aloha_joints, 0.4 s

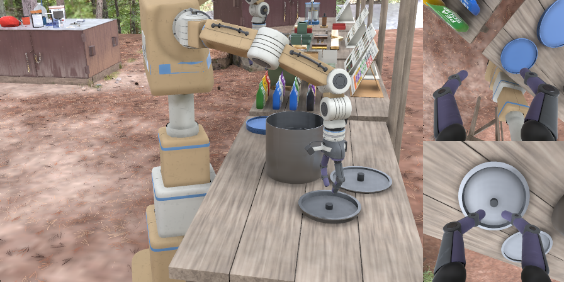R joints 89 61 -124 59 -58 17 -2, 359 -594 80, 0 0 -100, -9 100 0, 29, tips 0 -23 146, 0 22 146. L joints 120 34 -122 106 -70 20 -92, 389 277 254, 0 0 -100, 35 -94 0, 99, tips 0 58 146, 0 -57 147. Torso joints 585. Base. Camera -199 -1787 722, 16 92 -36, 98 -19 -3
[2.097, 0.601, -2.123, 1.851, -1.222, 0.342, -1.598, 0.78, 0.000, 0.058, 0.146, 0.000, -0.057, 0.147, 1.549, 1.066, -2.171, 1.025, -1.004, 0.298, -0.037, 0.23, 0.000, -0.023, 0.146, 0.000, 0.022, 0.146, 0.585, 0.000, 0.000, 0.000]

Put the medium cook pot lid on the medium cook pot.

[2.097, 0.601, -2.123, 1.851, -1.222, 0.342, -1.598, 0.79, 0.000, 0.058, 0.146, 0.000, -0.058, 0.147, 1.506, 1.050, -2.164, 1.004, -0.970, 0.303, -0.028, 0.23, 0.000, -0.023, 0.146, 0.000, 0.022, 0.146, 0.584, 0.000, 0.000, 0.001]
